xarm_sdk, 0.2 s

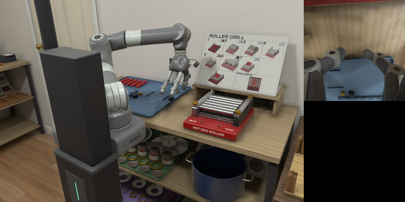R 520 -33 136, 0 -1 -100, -100 4 0, 36, tips 0 -30 176, 30 124 157, 0 28 178, -30 123 158. Base. Camera -592 -725 620, 72 58 -39, 61 -79 -5
arm.set_servo_cartesian([519.7, -33.5, 136.1, -179.9, -0.4, -92.2])
arm.set_gripper_position(198)
arm.move_thumb(0.0, -30.4, 175.9)
arm.move_index(30.3, 124.4, 157.3)
arm.move_middle(0.0, 28.4, 177.8)
arm.move_ring(-30.3, 123.2, 158.4)
base.move(0.0, 0.0, 0.0)

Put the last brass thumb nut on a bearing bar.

arm.set_servo_cartesian([530.1, 25.3, 127.0, -180.1, 0.1, -83.2])
arm.move_thumb(0.0, -30.4, 176.0)
arm.move_index(30.3, 124.3, 157.5)
arm.move_middle(0.0, 28.2, 177.7)
arm.move_ring(-30.3, 123.9, 157.9)
